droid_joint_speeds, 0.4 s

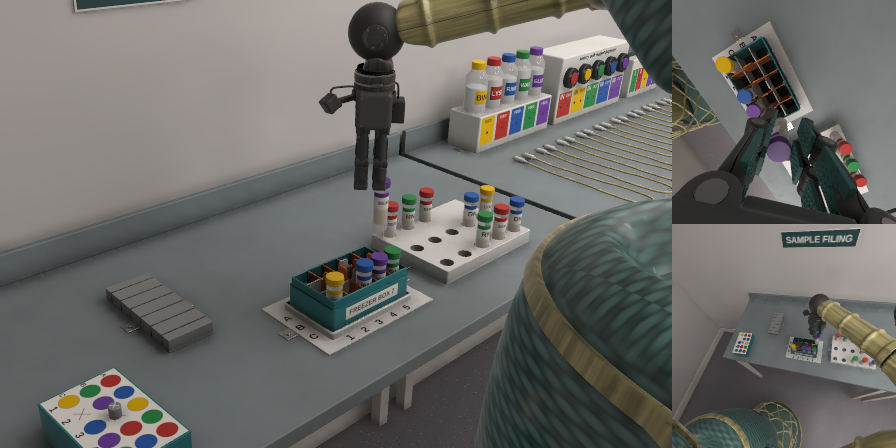R joints 135 32 52 104 -55 -74 -4, 708 -116 217, 0 0 -100, 85 -53 0, 27. Torso joints 558. Base. Camera -213 491 669, 77 -46 -44, -50 -87 3

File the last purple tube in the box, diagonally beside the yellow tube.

[-0.02, -0.28, 0.12, 0.04, 0.09, 0.11, 0.27, 0.81, -0.001, 0.000, 0.000, 0.000]
